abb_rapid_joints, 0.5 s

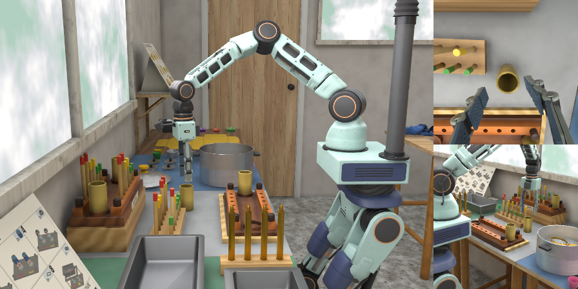R joints 28 48 44 90 -37 58 11, 572 9 131, -2 1 -100, 27 -96 -1, 69. Torso joints 386. Base. Camera 490 1442 541, -2 -98 -21, -100 2 0
MoveAbsJ [28.2,48.5,43.5,90.3,-37.0,57.8,11.2], vmax, fine, tool0;
g_MoveTo 68.9;
Set_torso [385.8];
Set_base [0.0,0.0,0.0];

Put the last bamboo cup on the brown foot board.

MoveAbsJ [27.4,50.5,41.4,91.5,-38.7,53.8,12.1], vmax, fine, tool0;
